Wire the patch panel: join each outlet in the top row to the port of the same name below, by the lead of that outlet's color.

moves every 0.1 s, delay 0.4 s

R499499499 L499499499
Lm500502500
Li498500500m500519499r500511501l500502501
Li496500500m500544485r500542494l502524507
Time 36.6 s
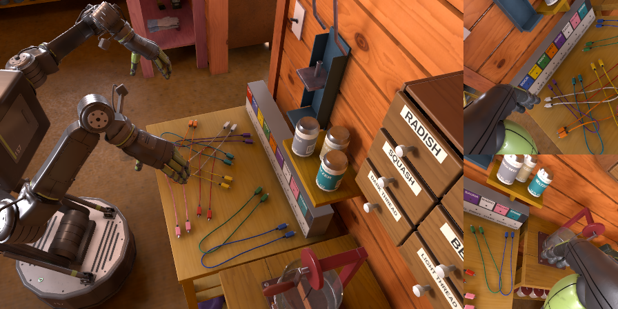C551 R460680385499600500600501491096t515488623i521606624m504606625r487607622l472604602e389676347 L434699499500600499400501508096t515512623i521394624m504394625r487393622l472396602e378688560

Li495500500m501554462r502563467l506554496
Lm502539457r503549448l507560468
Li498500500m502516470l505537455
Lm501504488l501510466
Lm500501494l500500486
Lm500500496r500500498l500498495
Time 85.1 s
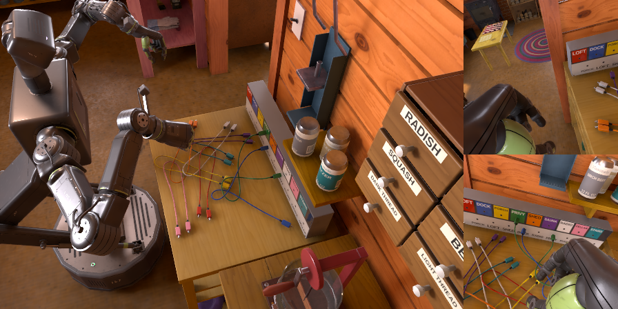C551 R464717441498593538600500505013t515528624i515566625m507544574r490540566l478540559e423698351 L432718545519593468414500449012t515473625i515435625m506456574r490460566l479461559e354705600

B500451500
B500446500
B500442500
B500438500
B500435500
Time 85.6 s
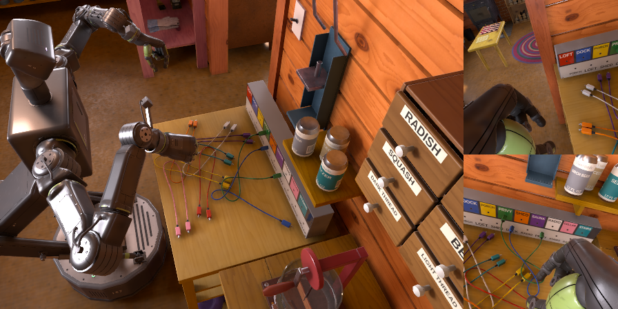C551 R469717427498593538600500505013t515528624i515566625m507544574r490540566l478540559e428698336 L437718531519593468414500449012t515473625i515435625m506456574r490460566l479461559e359704585

B500433500
B500432500
B501433500
B501436500
B500440500
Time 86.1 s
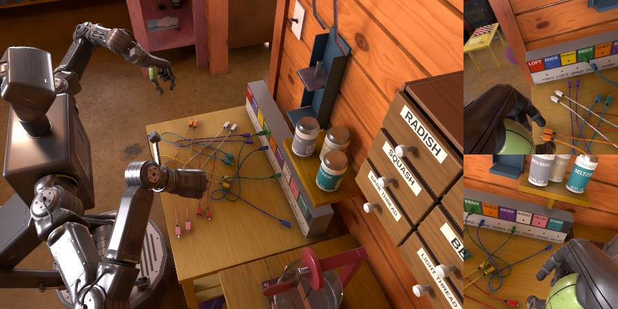C551 R478717395498593538600500505013t515528624i515566625m507544574r490540566l478540559e437698305 L446718500519593468414500449012t515473625i515435625m506456574r490460566l479461559e368705554

B500444501
B500448501
B500455500
B500462499
B500470500
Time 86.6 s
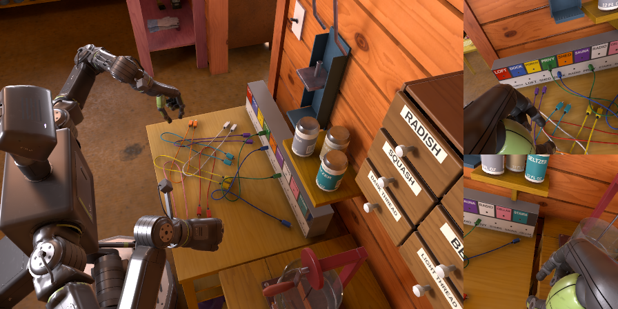C551 R489717361498592538600500505013t515528624i515566625m507544574r490540566l478540559e448698271 L457718465519593468414500449012t515473625i515435625m506456574r490460566l479461559e378705520

B500478500
B500487500
hold
hold
L499501502 B500500500
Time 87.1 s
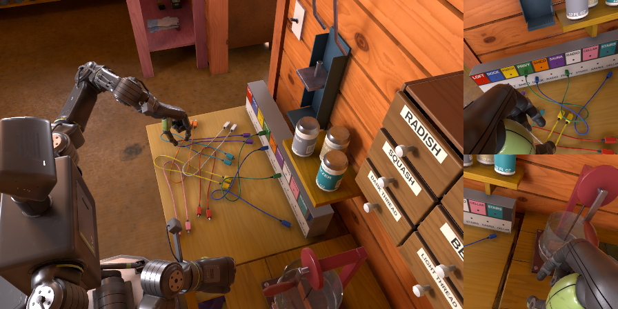C551 R495717339498592538600500505013t515528624i515566625m507544574r490540566l478540559e455698249 L463718443519593468414500449012t515473625i515435625m506456574r490460566l479461559e385705497

L501505498499502499500
L503511494498504499500
L504520494496507498500
L504527494494509497500
L505533494493511497500
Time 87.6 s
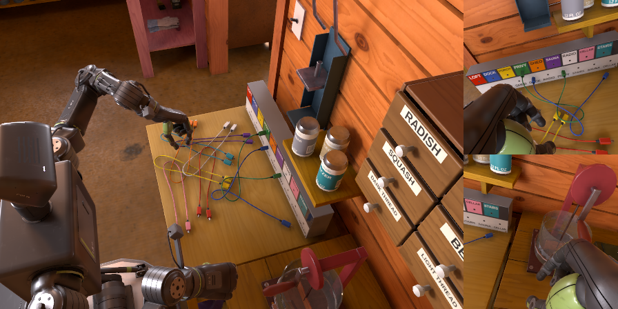C551 R496716336498593538600500505013t515528624i515566625m507544574r490540566l478540559e456698246 L464718440519593468414500449012t515473625i515435625m506456574r490460566l479461559e386705494

L507538492492512497500
L509540491491513497500
L509541491490513497500
L509541491490513497500
L509540492491513498500
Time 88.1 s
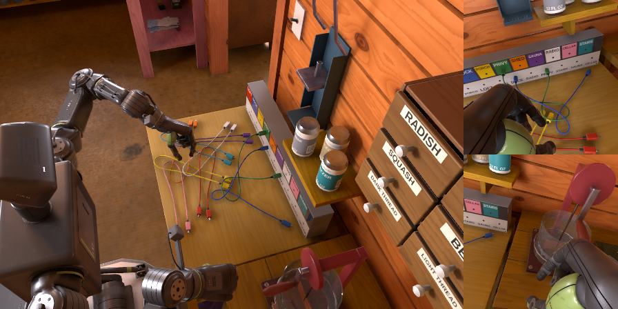C551 R497717335498593538600500505013t515528624i515566625m507544574r490540566l478540559e456698245 L467730436517589458408500462012t515473625i515435625m506456574r490460566l479461559e379709494

L508535492492511499500
L506530493493509499500
L505523495495507499500
L503515497497505499500
L501507498e503501500
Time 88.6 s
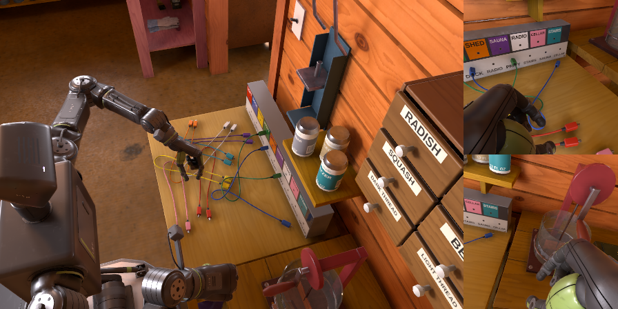C551 R497717335498593538600500505013t515528624i515566625m507544574r490540566l478540559e456698245 L472753431508580440401500486012t515473625i515435625m506456574r490460566l479461559e377716494

hold
L500499500500500500500
hold
hold
L500502495
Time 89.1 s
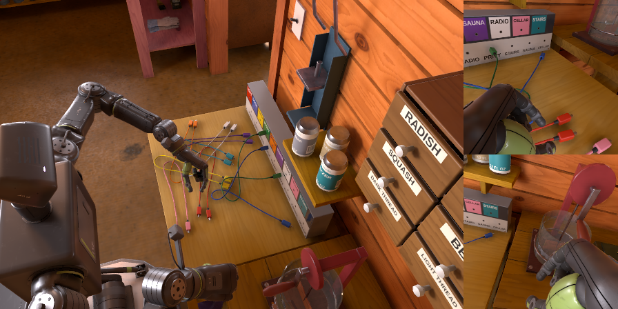C551 R497717335498593538600500505013t515528624i515566625m507544574r490540566l478540559e456698245 L474764428501574433400500498012t515473625i515435625m506456574r490460566l479461559e381721493

L501506489
L501510485
L501512484500501500500
L501514484
L501515486
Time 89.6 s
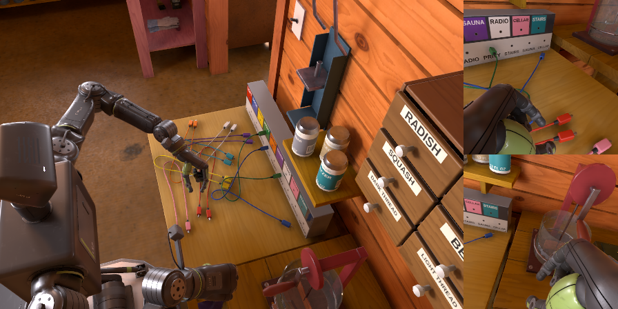C551 R497717335498593538600500505013t515528624i515566625m507544574r490540566l478540559e456698245 L474764427501574433400500498012t515473625i515435625m506456574r490460566l479461559e381721493

L500513490
L500510494
L500507496
L499505498
hold
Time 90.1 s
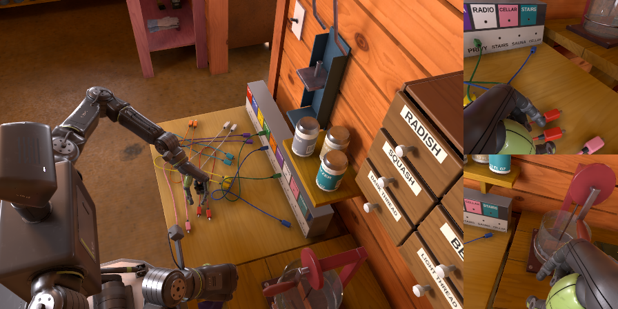C551 R497717335498593538600500505013t515528624i515566625m507544574r490540566l478540559e456698245 L475772419500574433400500499012t515473625i515435625m506456574r490460566l479461559e387726492

hold
hold
hold
hold
L501499501
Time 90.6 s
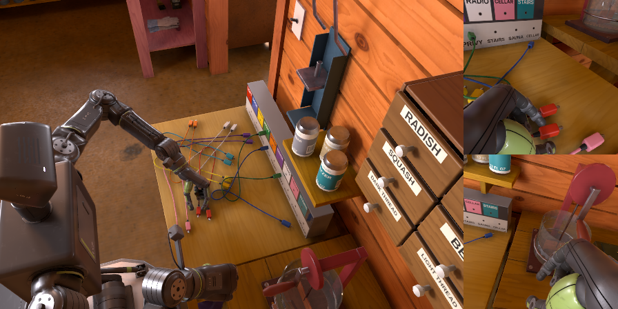C551 R497717335498593538600500505013t515528624i515566625m507544574r490540566l478540559e456698245 L475776417501574433400500499012t515473625i515435625m506456574r490460566l479461559e388728491

hold
L500499500
hold
hold
Lt500494500i500504500
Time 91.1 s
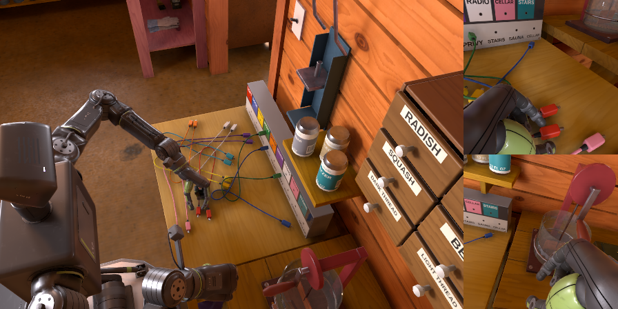C551 R497717335498593538600500505013t515528624i515566625m507544574r490540566l478540559e456698245 L475776417501574433400500499012t515473625i515435625m506456574r490460566l479461559e388728491

hold
Lt499494500i500505500
Lt500495500i501505500
Lt500497500i500501500
Lt501495498i501505498m500500499
Lt501490496i501510496m500500497r500500497l500500498
Lt501486495i502514495l501500497
Lm500500497r500500497
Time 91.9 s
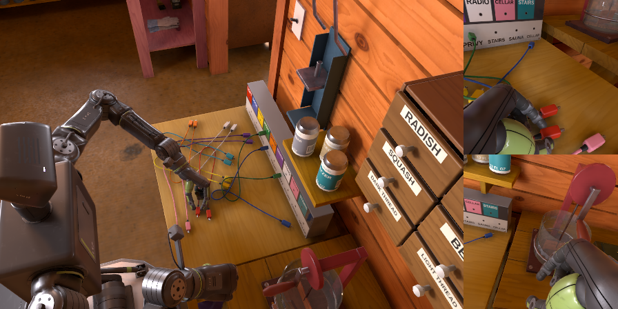C551 R497717335498593538600500505013t515528624i515566625m507544574r490540566l478540559e456698245 L475775417501574433400500499004t515467625i515439626m506456574r490460566l479461559e388728491

Lm500500497r500500497l501499497
Lm500500497
Lm500500497r500500497l500500498
Lm500500497r500500497l500500498
hold
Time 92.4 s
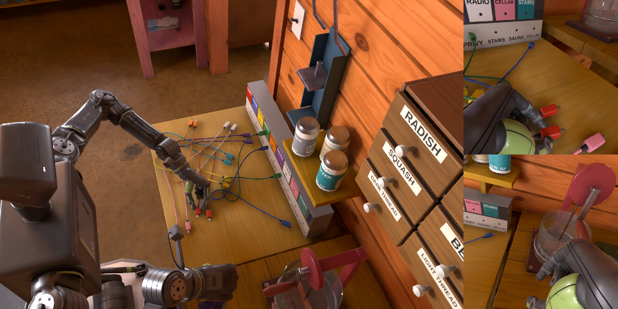C551 R497717335498593538600500505013t515528624i515566625m507544574r490540566l478540559e456698245 L475776417501574433400500499002t515465624i516441625m506456571r490460563l479461557e388728491

L500497500m500500497r499499498l500499498
L500494500
L499490501m500500497r500499499
L499487503
L500485505t502486496m500499498r500499499l500499499
L500485506
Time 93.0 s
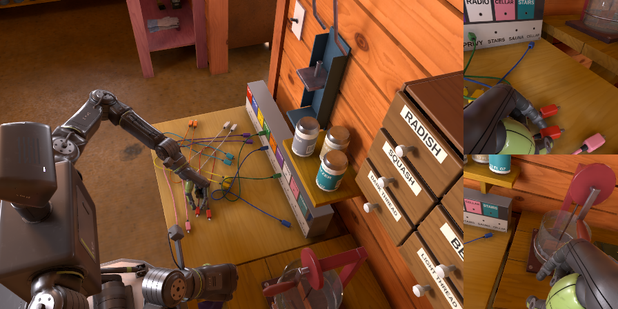C551 R497717335498593538600500505013t515528624i515566625m507544574r490540566l478540559e456698245 L475775417501574433400500499002t515465624i516441625m506456566r490460558l479460553e388728491

L499489505
Lr499499499
L500498501
hold
hold
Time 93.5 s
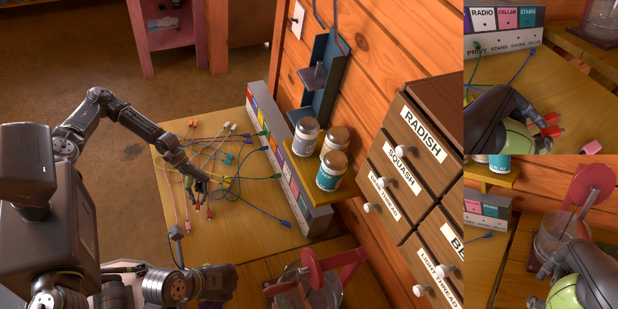C551 R497717335498593538600500505013t515528624i515566625m507544574r490540566l478540559e456698245 L475769419501574433400500499003t515465624i516440625m507455563r490458557l478458551e386725492

L499496502502499500500
L497493505505497501500t503479492i504520492m500500501r500499500
L496489509508495502500t503473488i505526488
L495486513511494502500i504527487
L494482519514492503500t504473488i504528487
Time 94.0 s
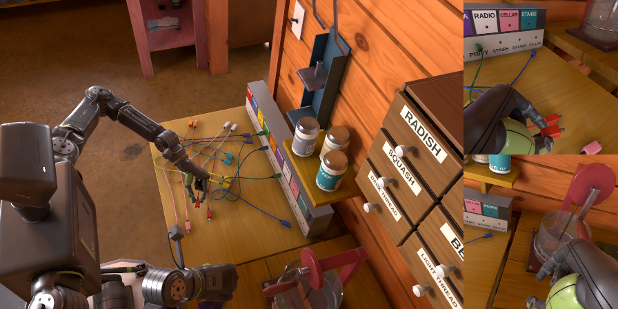C551 R497717335498593538600500505013t515528624i515566625m507544574r490540566l478540559e456698245 L475767420501575433400500499003t515465624i516440625m507455563r489458556l478458551e386725492

L492480523515491504500m500500499
L491479527515491505500
L490479531515492506500
L490480535514493506500
L489482538512493506500
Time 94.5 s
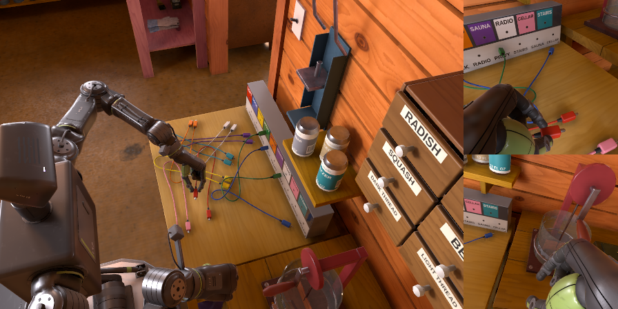C551 R497717335498593538600500505013t515528624i515566625m507544574r490540566l478540559e456698245 L473761428504586449401497487002t515464624i516440625m507455563r490457556l478458551e384720493

L489484539510494506500
L489487540508496506500
L489490542505497505500
L489492542502497504500
L490494543501497504500
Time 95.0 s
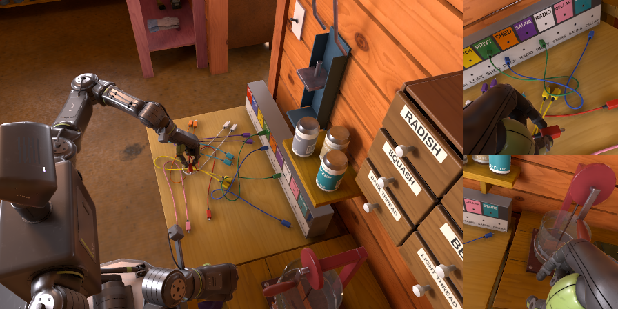C551 R497717335498593538600500505013t515528624i515566625m507544574r490540566l478540559e456698245 L467750447501596473405492470002t515464624i516441625m507455562r490457556l478458551e379713494

L492496544499497503500
L497498544497493502500
L503499544496489502500
L508500542495485501500
L512501538494483500500
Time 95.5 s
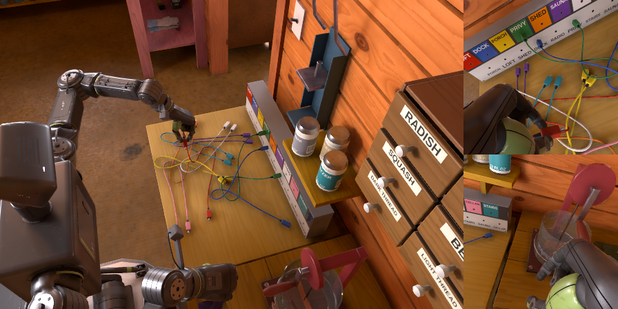C551 R497717335498593538600500505013t515528624i515566625m507544574r490540566l478540559e456698245 L461746471494597478408486464002t515464624i516441625m507455562r490457556l478458551e370709494

L515502533495482499500e512501502
L516502528495482499500e513501502
L517501525495482498500e514500502
L517502523495482498500e514504500
L517502521495482497500e513503501
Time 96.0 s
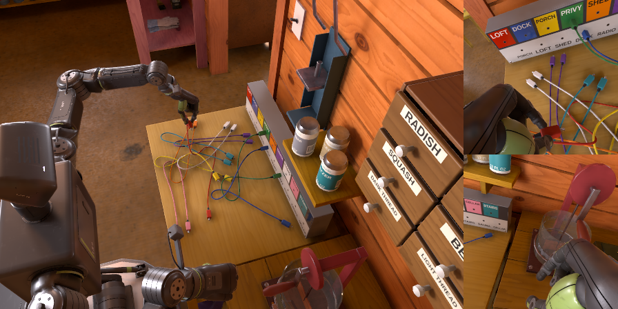C551 R497717335498593538600500505013t515528624i515566625m507544574r490540566l478540559e456698245 L464746493499594467420479444002t515464624i516441625m507455562r490457556l478458551e369709494

L516503519495482497500e513503500
L517501519496482496500
L518503518496482496500
L518503516497482496500
L517502515497482496500
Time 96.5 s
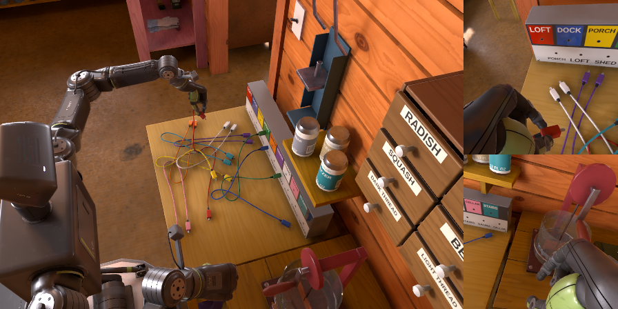C551 R497717335498593538600500505013t515528624i515566625m507544574r490540566l478540559e456698245 L474748506515590459442475423002t515464624i516441625m507455562r490457556l478458551e377710494

L518502515497482495500
L518503514497482495500
L518503513498482495500
L518502513498482494500
L519502512498482494500
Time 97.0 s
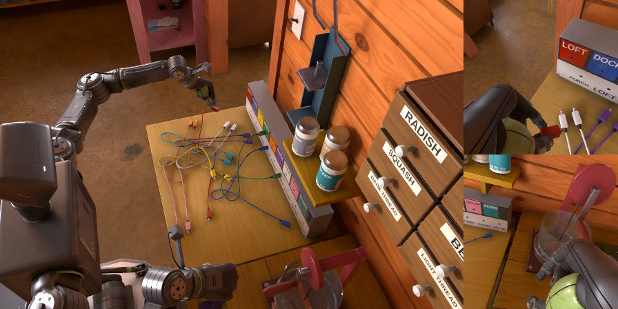C551 R497717335498593538600500505013t515528624i515566625m507544574r490540566l478540559e456698245 L485749516536585461469472409002t515464624i516441625m507455562r490457556l478458551e385712494

L519503511498482495500
L518503511499482495500
L518502511500482494500
L516502509500484495500
L514502507500487496500
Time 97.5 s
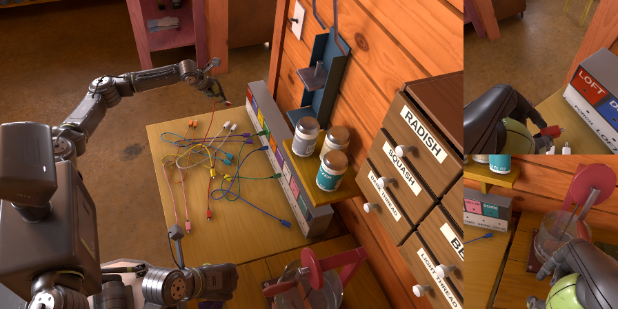C551 R497717335498593538600500505013t515528624i515566625m507544574r490540566l478540559e456698245 L496751524555579472498468405002t516464624i516441625m507455562r490457556l478458551e394715492

L511500505500490496500
L508500504500492497500e510499496
L505500503500494498500e507498497
L504499502501496499500
hold
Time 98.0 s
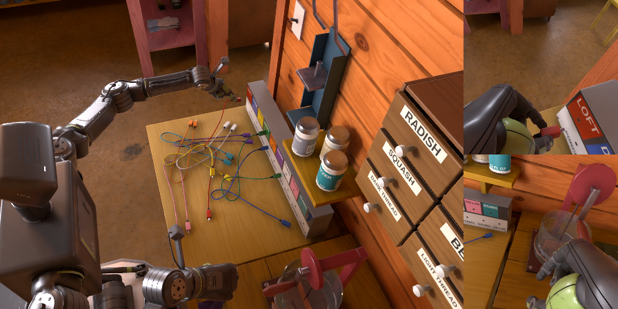C551 R497717335498593538600500505013t515528624i515566625m507544574r490540566l478540559e456698245 L506753530568573489522466408002t515464624i516441625m507455562r490457556l478458551e405717489

L500499499500499500500
hold
hold
hold
hold
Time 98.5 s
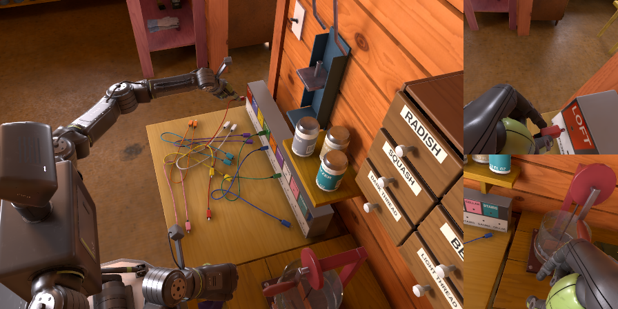C551 R497717335498593538600500505013t515528624i515566625m507544574r490540566l478540559e456698245 L508754532570571495529466410002t515464624i516441625m507455562r490457556l478458551e409717488

L499498499
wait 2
L501498499501500497500
L504498499501500495500
L504498500
L504498500
L504499501
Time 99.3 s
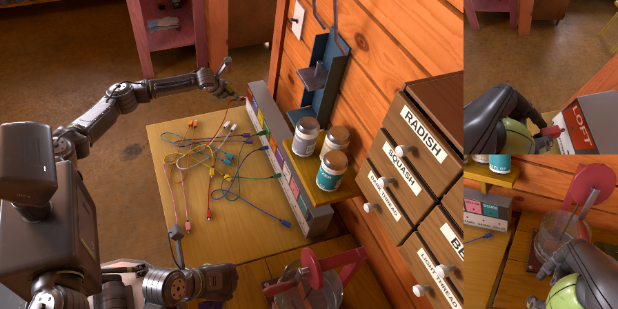C551 R497717335498593538600500505013t515528624i515566625m507544574r490540566l478540559e456698245 L508754532570571496529466411002t515464624i516441625m507455562r490457556l478458551e409717488

L503499501
L502498501
L503498500
L503498500
L504498500
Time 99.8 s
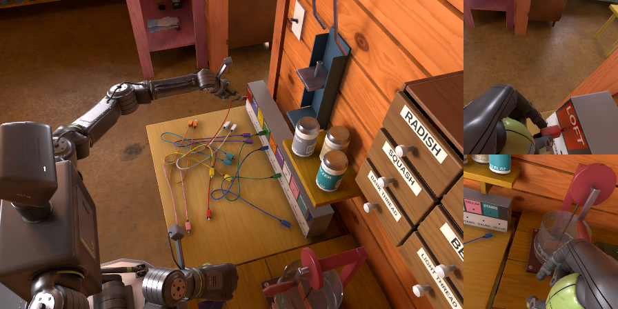C551 R497717335498593538600500505013t515528624i515566625m507544574r490540566l478540559e456698245 L511753532573568496528465410002t515464624i516441625m507455562r490457556l478458551e410718487

hold
hold
hold
L505499498500499500500t506470486i506531485
L508500498i506531484
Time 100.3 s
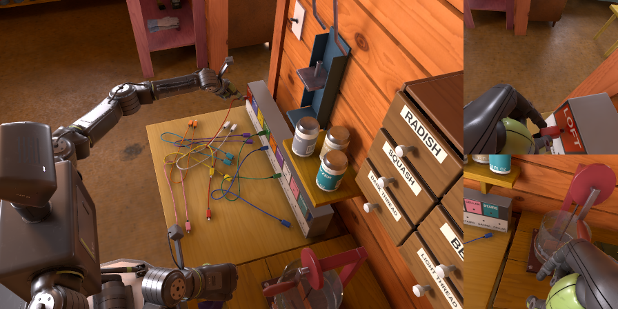C551 R497717335498593538600500505013t515528624i515566625m507544574r490540566l478540559e456698245 L512753533573568496528465410002t514464624i516441625m507455562r490457556l478458551e412718486

L509500498500499500500
L510500497
L511499497
L511500497
L511500496
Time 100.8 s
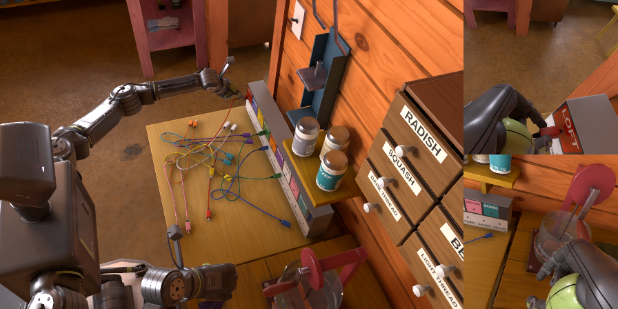C551 R496716335498593538600500505013t515528624i515566625m507544574r490540566l478540559e456698245 L512753533572569497530466411001t514463624i516440625m507455562r490457556l478458551e413717486

Lt510471486i506532484
Lt507470486
hold
L509501496t506477490i505525489
L504500497t503492497i502509497
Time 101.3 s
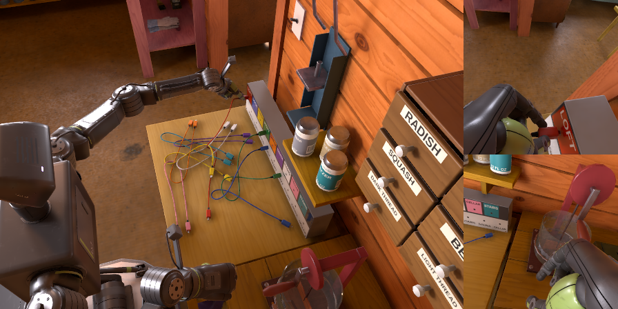C551 R496716335498593538600500505013t515528624i515566625m507544574r490540566l478540559e456698245 L513753533572569498531466411000t511463623i516440625m507455562r490457556l478458551e415717484

L499499499t501501500i500499500
L499499499t501504500i500498500
L499499499
L497499499
L495499499
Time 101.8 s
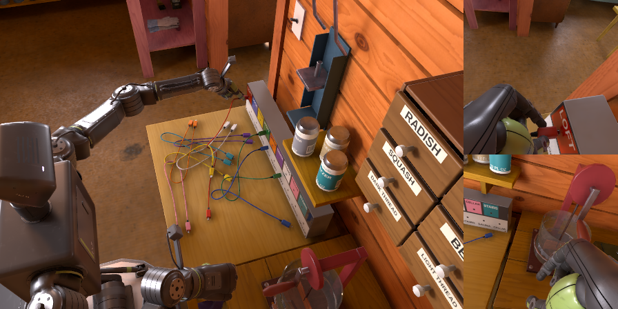C551 R496717335498593538600500505013t515528624i515566625m507544574r490540566l478540559e456698245 L513753533572569498530466411001t510463623i515438626m507455562r490457556l478458551e415717485

L491499498i500501500
L488500496
L488500496
L491499497t502501501m500501503r500501502l500501502
Lt503502501m500501504r500503504l501502503
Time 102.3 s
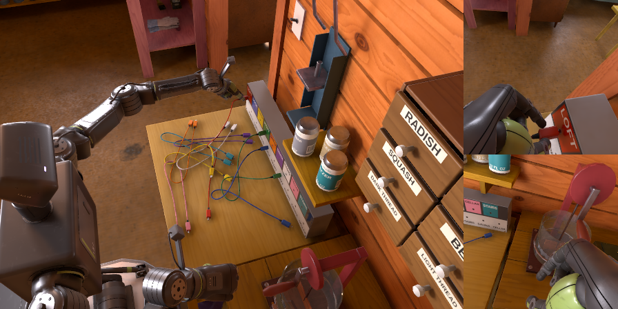C551 R497717335498593538600500505013t515528624i515566625m507544574r490540566l478540559e456698245 L512753532573569497529465411006t511467623i515437626m507455562r490457556l478458551e413718486

Lm500501508r500502506l501502505
Lr500500504l500500504
L499499499t501501501r500500503l500500502
Lm500500502r500500502l500500502
L500499497m500500502r500500502
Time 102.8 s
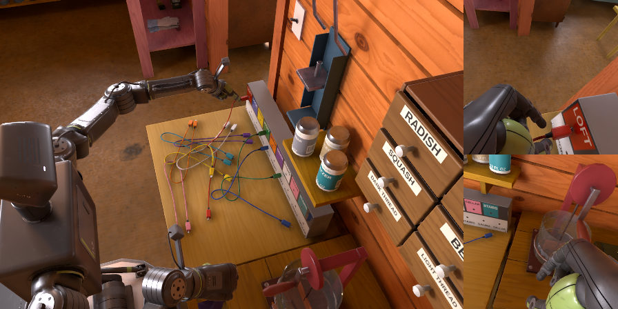C551 R497717335498593538600500505013t515528624i515566625m507544574r490540566l478540559e456698245 L508753531573569497530465411006t513468624i515437626m507456566r490459559l478460554e407718488

L501498496m499500502r500500502l500500502
L501498496m499500502r500500502
Lm500500502l501500501
hold
Ll501501501
